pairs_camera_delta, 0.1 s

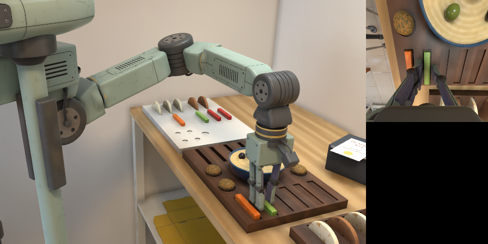R 176 163 867, -2 92 38, 93 -12 35, 21. Base. Camera 517, 2 -93 -38

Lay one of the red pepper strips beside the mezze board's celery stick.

position x=+0 y=-8 z=-3 rotation rx=+0.0 ry=+0.0 rz=-0.1 grip=+8 | base forward=+0 left=+0 turn_left=+0.0
